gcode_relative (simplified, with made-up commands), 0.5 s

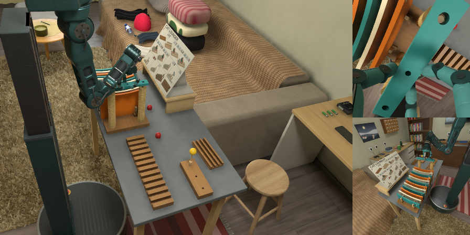R 305 192 1064, -1 1 -100, 7 -100 -1, 41, tips 0 -32 152, 23 13 151, -24 14 151. Base. Camera 27 -1074 2014, 31 68 -66, 94 -32 11

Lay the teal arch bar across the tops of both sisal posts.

G91 G1 X0.2 Y0.2 Z-11.5 A0.0 B0.0 C0.0 S25.7
